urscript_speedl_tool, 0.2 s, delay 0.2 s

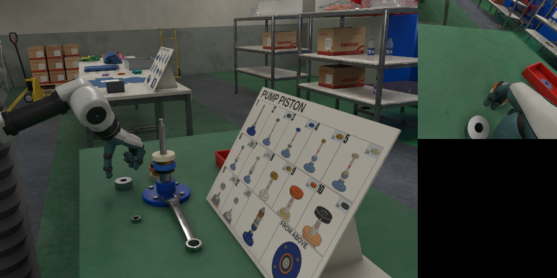R -241 354 941, -15 98 12, 62 0 79, 63, tips 15 9 124, 23 86 125, 6 88 125, -10 40 65, -21 39 59. Base. Camera 1209, -1 29 96, 100 4 0

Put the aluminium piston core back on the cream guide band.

speedl(in_tool([-0.014, 0.003, 0.055, 0.00, 0.00, 0.00]), a=5)
rq_move(89)
set_thumb([0.000, -0.025, 0.000])
set_index([0.000, 0.005, 0.000])
set_middle([0.000, 0.005, -0.001])
set_ring([0.000, 0.000, 0.007])
set_little([0.000, 0.000, 0.000])
set_base([0.000, 0.000, 0.00])
